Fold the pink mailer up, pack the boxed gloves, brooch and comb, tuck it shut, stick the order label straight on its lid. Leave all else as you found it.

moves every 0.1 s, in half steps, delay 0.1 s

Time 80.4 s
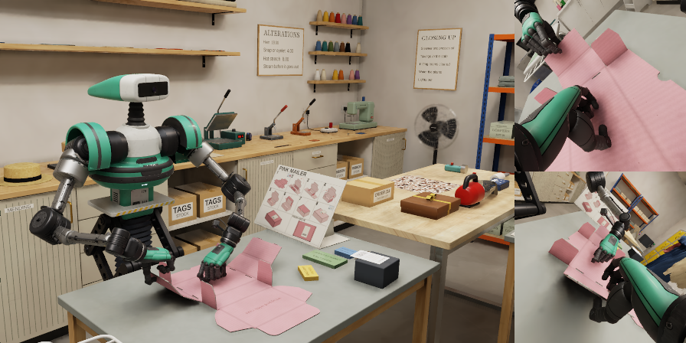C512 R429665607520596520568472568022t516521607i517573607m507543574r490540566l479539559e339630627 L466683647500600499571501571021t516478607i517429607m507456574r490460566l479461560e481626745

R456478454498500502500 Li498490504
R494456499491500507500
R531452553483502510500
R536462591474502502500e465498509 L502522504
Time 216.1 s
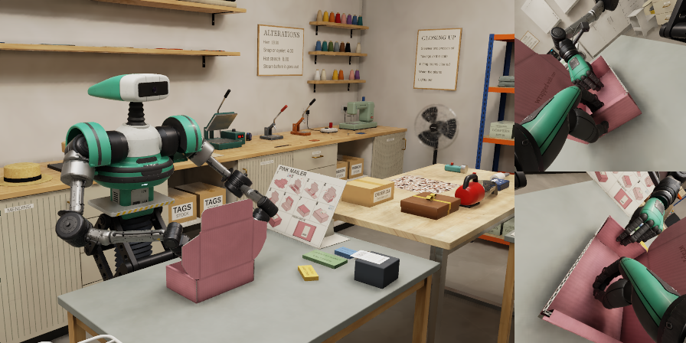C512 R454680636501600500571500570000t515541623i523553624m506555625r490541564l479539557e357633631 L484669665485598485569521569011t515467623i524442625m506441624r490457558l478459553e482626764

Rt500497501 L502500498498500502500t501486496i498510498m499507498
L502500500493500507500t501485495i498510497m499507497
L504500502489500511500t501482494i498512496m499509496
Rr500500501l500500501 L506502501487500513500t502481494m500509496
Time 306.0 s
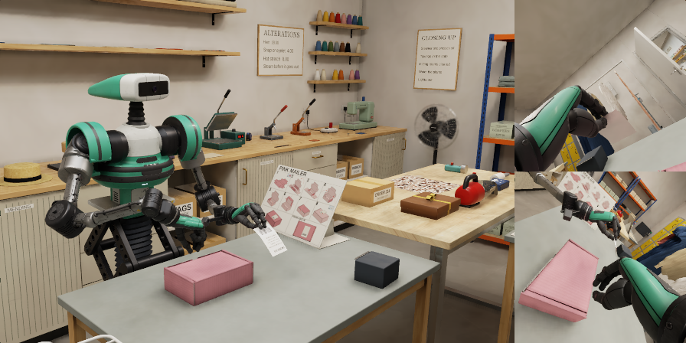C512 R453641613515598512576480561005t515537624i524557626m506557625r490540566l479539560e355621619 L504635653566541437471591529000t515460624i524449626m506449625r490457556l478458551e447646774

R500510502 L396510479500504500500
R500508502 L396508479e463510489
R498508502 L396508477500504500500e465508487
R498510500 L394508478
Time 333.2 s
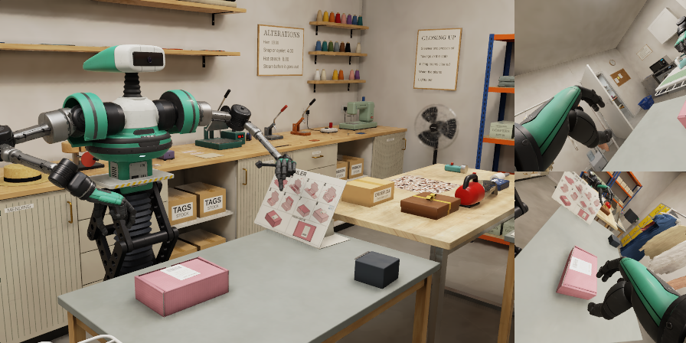C512 R401617595515598508587482547052t515513625i524580625m506580625r490540566l478539559e305563621 L525607700500557418501582557046t515484624i524423625m506423626r490460566l479461560e480561807

hold
hold
hold
hold
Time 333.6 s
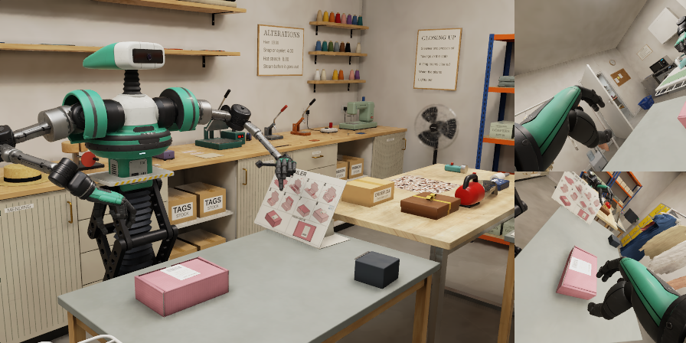C512 R401617595515598508587483547052t515513625i524580625m506580625r490540566l478539559e306563622 L525607700500558418501582558046t515484624i524423625m506423626r490460566l479461560e480560807

L500496500
L506496497500498500500
L518494496502494500500
L532492493504488498500
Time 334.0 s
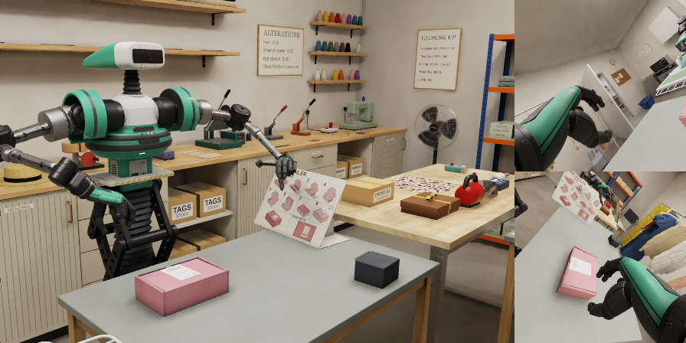C512 R401617595515598508587483547052t515513625i524580625m506580625r490540566l478539559e306563622 L526606700501558418501582558046t515484624i524423625m506423626r490460566l479461560e480560807

L547490492506480497500
L563486490506474497500
L576480493508468497500
L588476498508462497500
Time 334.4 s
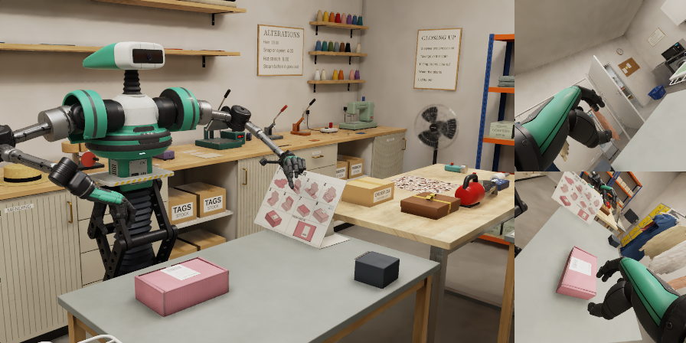C512 R401617595515598508587483547052t515513625i524580625m506580625r490540566l478539559e306563622 L537604698513561422493579560046t515484624i524423625m506423626r490460566l479461560e480561806

L597470503510456499500
L604466513510452501500
L609464524510448503500
L610462536509444507500
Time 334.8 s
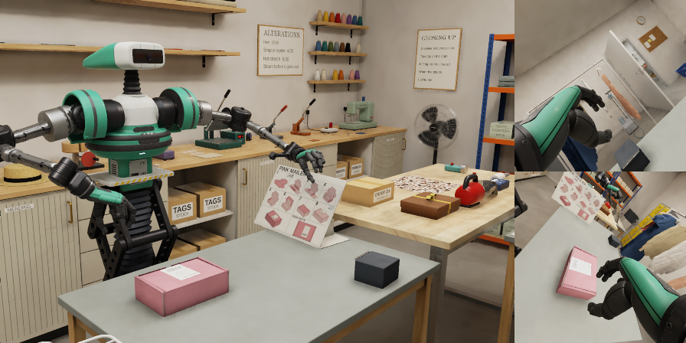C512 R401617595515598508587483547052t515513625i524580625m506580625r490540566l478539559e306563622 L558598700536566434473575560046t515484624i524423625m506423626r490460566l479461560e481562805

L607462549509442511500
L598464561510440517500e503520490
L587466572508440521500e503518490
L572470582506440526500e503516490
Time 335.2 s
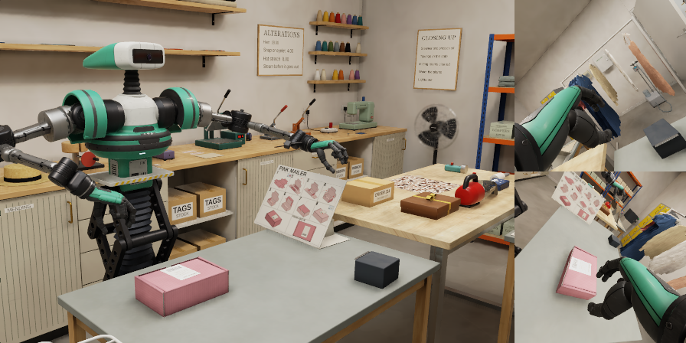C512 R401617595515598508587483547052t515513625i524580625m506580625r490540566l478539559e306563622 L580591712551574456443567547046t515484624i524423625m506423626r490460566l479461560e481565804

L568478606507438530500e503514490
L574486656509430533500e503508492
L566496693508424539500e503502494
L540506701504426544500e505498493
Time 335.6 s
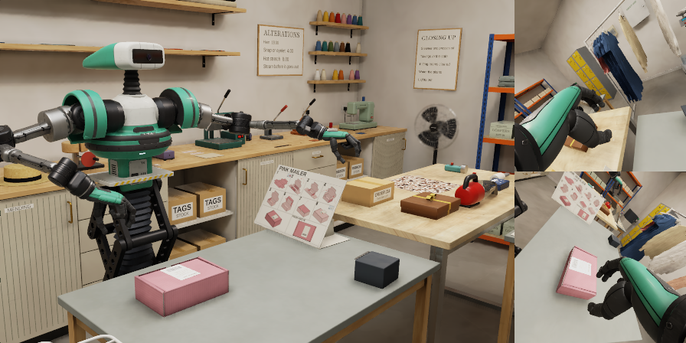C512 R401617595515598508587483547052t515513625i524580625m506580625r490540566l478539559e306563622 L595588740546587483414548516046t515484624i524423625m506423626r490460566l479461560e482567802

L507514688498430546500e504498496
L481520666494436549500e502498496
L459524642493444551500e505498493
L446526617490452549500e505498493
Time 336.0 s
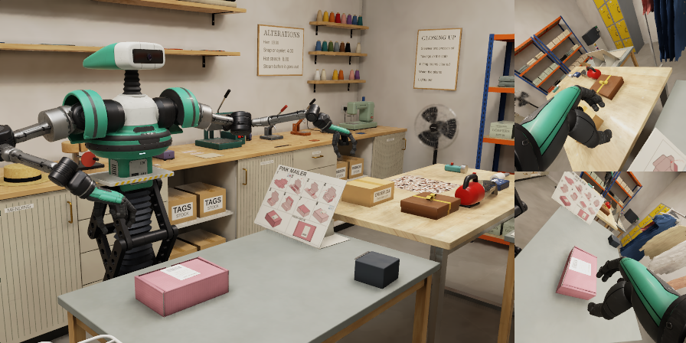C512 R401617595515598508587483547052t515513625i524580625m506580625r490540566l478539559e306563622 L594593777518598495406516471046t515484624i524423625m506423626r490460566l479461560e483566801

L438526592488458547500e502498496
L436524572486466543500e504496498
L439518554486472539500e504496498
L445512539487478533500e504496498
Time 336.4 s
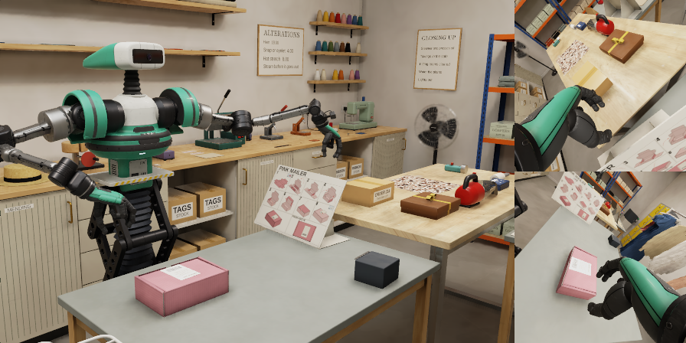C512 R401617595515598508587483547052t515513625i524580625m506580625r490540566l478539559e306563622 L581598795488598486417482447046t515484624i524423625m506423626r490460566l479461560e483566800

L454510526490484527500e504498498
L465506517492490521500e504498496
L479504510495494514500
L490500505
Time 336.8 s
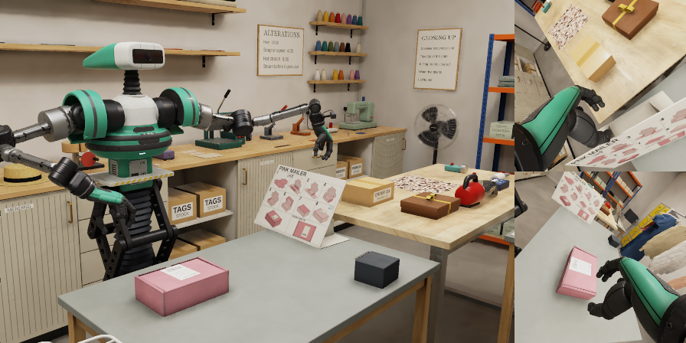C512 R401617595515598508587483547052t515513625i524580625m506580625r490540566l478539559e306563622 L571600799473593476428464441046t515484624i524423625m506423626r490460566l479461560e484566800

hold
hold
L490524477t500498500i500501500m500502500
L478548458t500494500i500505500m500506500
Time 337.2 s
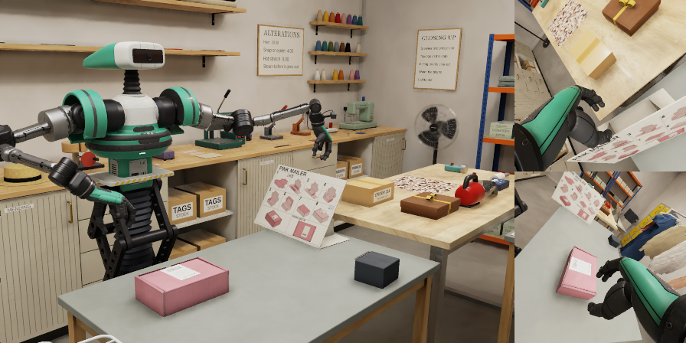C512 R401617595515598508587483547052t515513625i524580625m506580625r490540566l478539559e306563622 L571600799471593476429463441046t515484624i524423625m506423626r490460566l479461560e484565800

L472562456500502500500
L471558470t500496500i500505500m500506500
L472556478t500496500i500505500m500506500
L476552480i500505500m500506500
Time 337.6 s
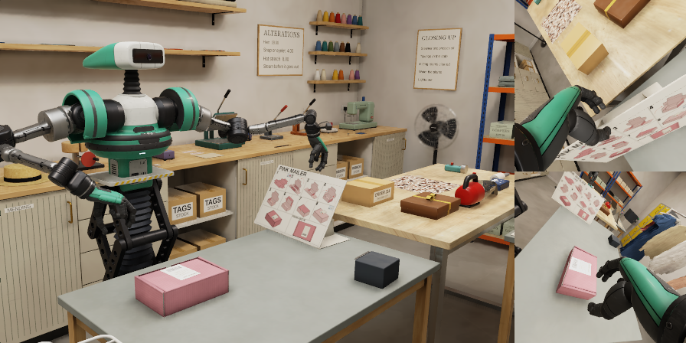C512 R401617595515598508587483547052t515513625i524580625m506580625r490540566l478539559e306563622 L565612791471593477428463441034t515478624i524429625m506430626r490460566l479461560e479574802

L480544484t500496500i500506500m500506500
L483536486t500496500i500506500m500506500
L487524489t500496500i499506500m500506500
L493512495t500496500i499506500m500506500
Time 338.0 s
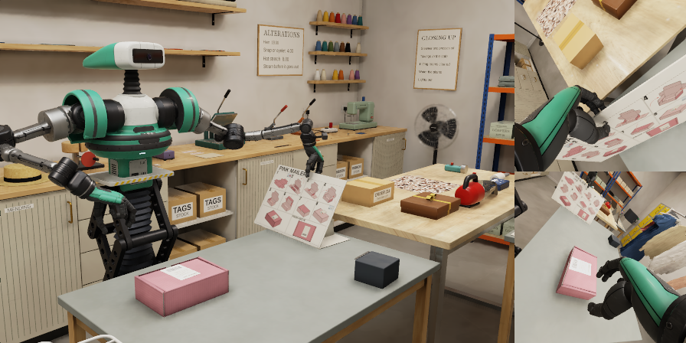C512 R401617595515598508587483547052t515513625i524580625m506580625r490540566l478539559e306563622 L561621788471593476428463441022t515474624i524436626m506438626r490460566l479461560e475581803

L498506498t500496500i500506500m500506500
Lt500495500i500506500m500506500
Lt500495500i500506500m500506500
Lt500495500i500506500m500505499
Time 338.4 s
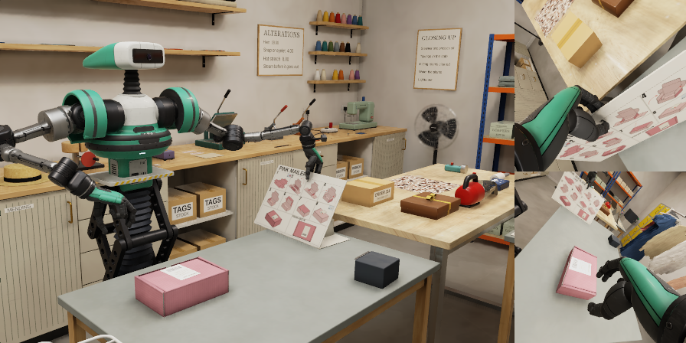C512 R401617595515598508587483547052t515513625i524580625m506580625r490540566l478539559e306563622 L560622788471593476429463441009t515469624i524444626m506445626r490460566l479461560e474582803

Lt500495500i500505500m500501499
Lt500495500
Lt500495500
Lt500498500i500503499m500501500
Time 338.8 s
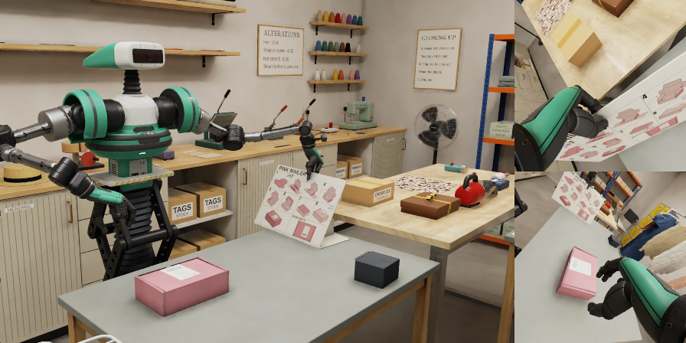C512 R401617595515598508587483547052t515513625i524580625m506580625r490540566l478539559e306563622 L561622788471593476429463441001t515463625i524447626m506446626r490460566l479461560e474582803

Lt501490496i498509496m500506497r500500499l500500499
Lt502480491i496514494m499511494r500500497l500500497
L498498496t503472487i495517493m499513493l501500497
L488498479500508500500m499511494r500500497
L478498460500514500500t503474488r500500497l501499497
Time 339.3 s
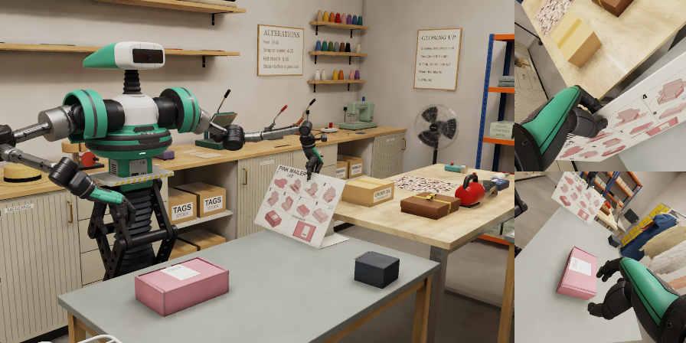C512 R401617595515598508587483547052t515513625i524580625m506580625r490540566l478539559e306563622 L560623787471593476429463441000t515461624i522449626m507448625r490460564l479461558e474582803

L471500448500518500500r500500497
R500500500 L471502444500518500500i501517493r500500497l500500498
L471504444500520502500r500500497l500500498
L471504446498520502500
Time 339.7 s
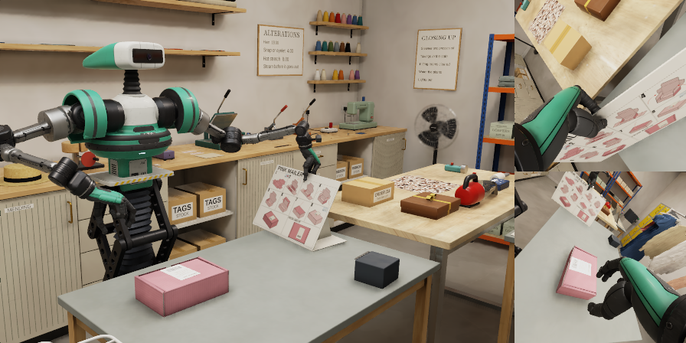C512 R401617595515598508587483547052t515513625i524580625m506580625r490540566l478539559e306563622 L556622778470593480422464449000t515461624i519449626m506449624r490460560l479460555e472585803

L471502448498518502500i496514494r500499498l500499498
L471500448498518500500
L471498448500518500500
L473500450500516500500i501516493r499499499l500499499
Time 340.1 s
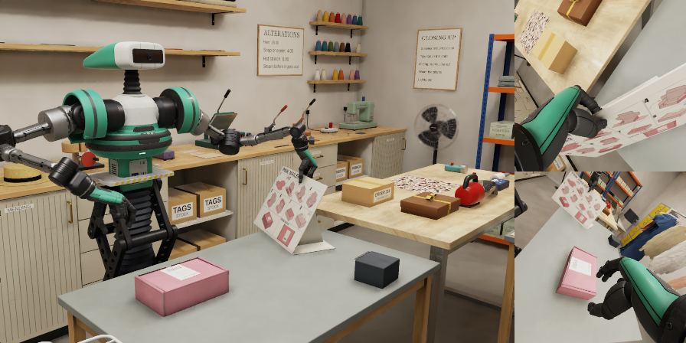C512 R401617595515598508587483547052t515513625i524580625m506580625r490540566l478539559e306563622 L550622768466593484416463460000t513462624i518450625m506449624r491460558l479460552e470588803

L483502467500510500500
hold
L500498500i495511495m499511493r500498499l500499499
hold
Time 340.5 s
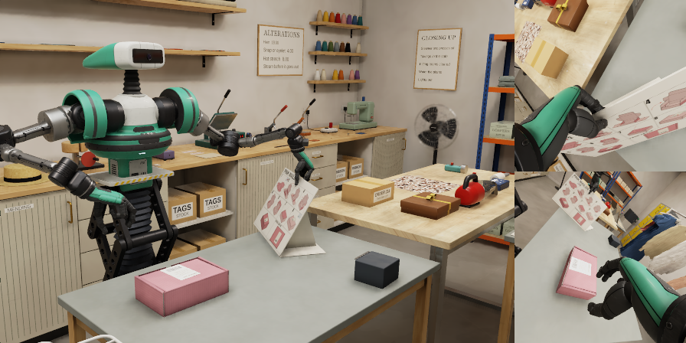C512 R401617595515598508587483547052t515513625i524580625m506580625r490540566l478539559e306563622 L546623761465593487413463467000t515462624i526451625m507449625r490459557l478459551e470589802

L498496496498502500500
L486498473498514500500i497514494m496513493
L473498446500526500500e502500500
L464500431500532500500e504498498
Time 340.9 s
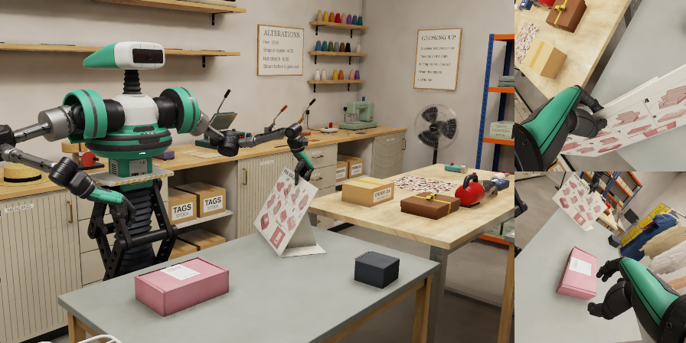C512 R401617595515598508587483547052t515513625i524580625m506580625r490540566l478539559e306563622 L545622759465593488412463470000t514461624i524450626m509448624r490457556l478458551e470589802

L464498431500532500500t504473488i494511496
L462498431500532500500
L462498433498532500500
L462498433498532500500t505474488i496514494m496514492
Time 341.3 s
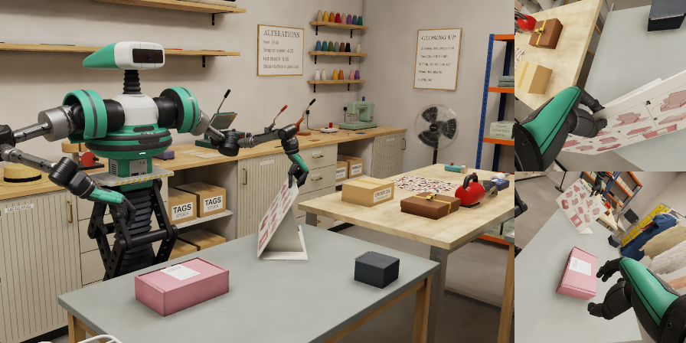C512 R401617595515598508587483547052t515513625i524580625m506580625r490540566l478539559e306563622 L537622745463593497407463491000t514461624i524450626m509448625r490457556l478458551e471589801

L464498433498532502500
L464500431500532502500
L464498431498532500500i493511495
L462498431498530500500
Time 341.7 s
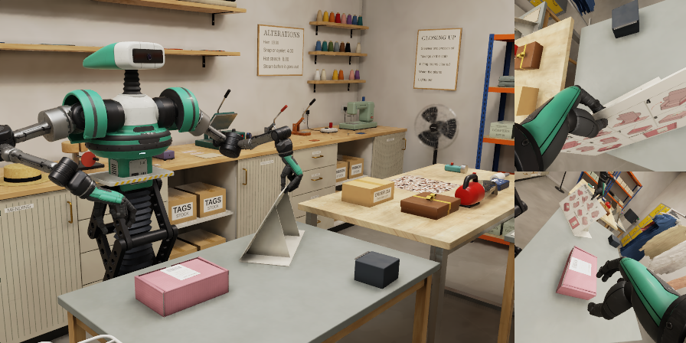C512 R401617595515598508587483547052t515513625i524580625m506580625r490540566l478539559e306563622 L529622731463593506408462513000t516461624i528451625m509448625r490457556l478458551e474590797

L462498431498528500500t505473487
L462500431498528500500i495513495
L464500431498528500500
L464500433500530500500
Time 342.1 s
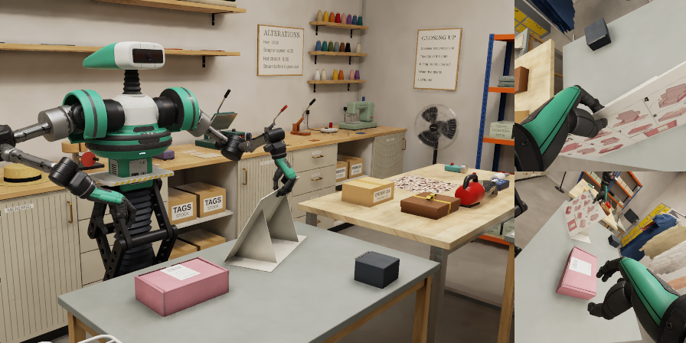C512 R401617595515598508587483547052t515513625i524580625m506580625r490540566l478539559e306563622 L522622717465593513413463533000t515461624i525449626m509448625r490457556l478458551e476592790

L464498433500528500500
L464498431498528500500
L464500431498528500500
L464500433500528500500t506474487
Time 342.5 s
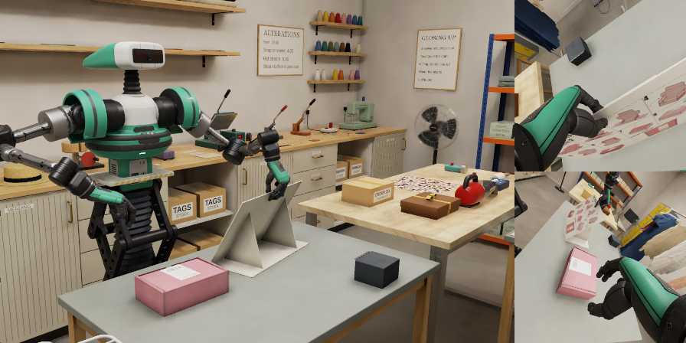C512 R401617595515598508587483547052t515513625i524580625m506580625r490540566l478539559e306563622 L514622703469593520422463550000t516461624i525449626m509448625r490457556l478458551e479594780

L466498437500526500500
L476498460498518500500
L491498485
hold
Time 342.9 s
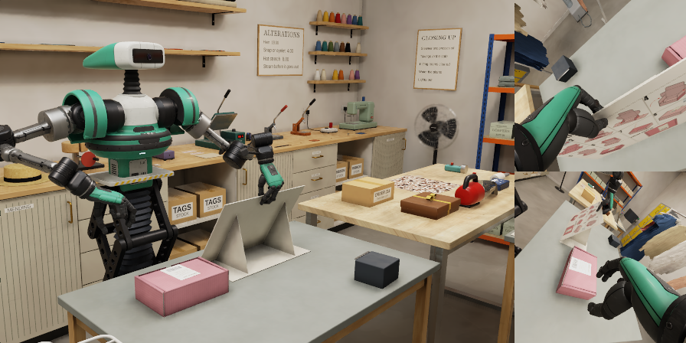C512 R401617595515598508587483547052t515513625i524580625m506580625r490540566l478539559e306563622 L508622691473593526432463563000t516461624i525450626m509449625r490457556l478458551e480596771

hold
hold
hold
L500500500t503486495i497507498m497508496
